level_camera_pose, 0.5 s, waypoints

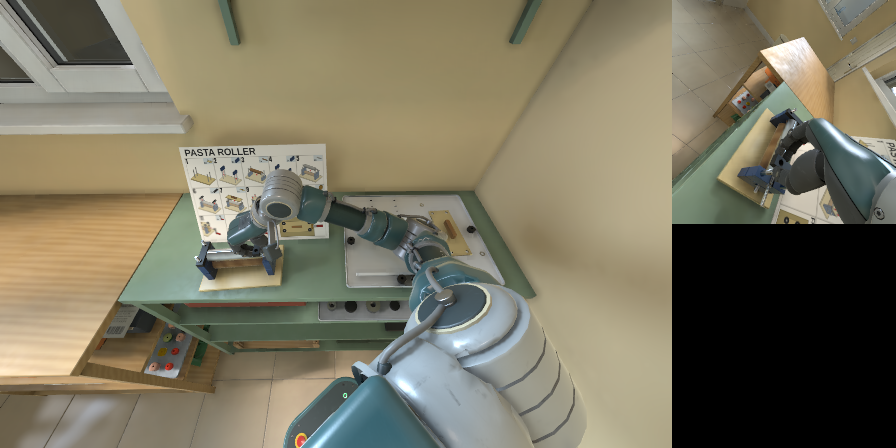R -203 477 312, -1 99 17, -100 1 -9, 13, tips 15 33 124, 24 62 125, 7 61 125, -10 43 56, -22 42 51. Base. Head -39 50. Camera 618, 0 77 64, 100 0 0
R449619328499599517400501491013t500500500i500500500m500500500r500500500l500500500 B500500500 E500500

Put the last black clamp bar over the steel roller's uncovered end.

R452620328498598519401500489000t502517494i499493498m499489495r500499500
